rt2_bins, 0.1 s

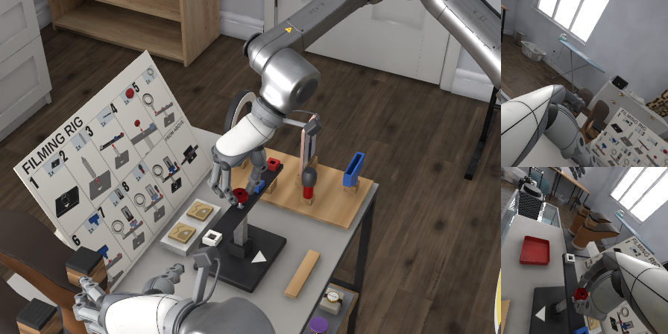R 604 -17 175, 0 0 -100, 70 72 0, 21, tips 15 31 134, 26 67 136, 7 68 135, -11 47 60. L 618 348 330, 45 -78 -43, -83 -54 12, 104, tips 9 10 133, 25 -112 135, 6 -113 135, -11 -113 131. Base. Camera 249 893 1072, 26 -71 -65, -94 -34 0

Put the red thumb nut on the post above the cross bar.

0 128 128 126 128 128 129 240 128 128 128 128 128 128 128 128 128 128 128 128 128 128 128 128 128 128 0 128 128 128 128 128 128 128 128 128 128 128 128 128 128 128
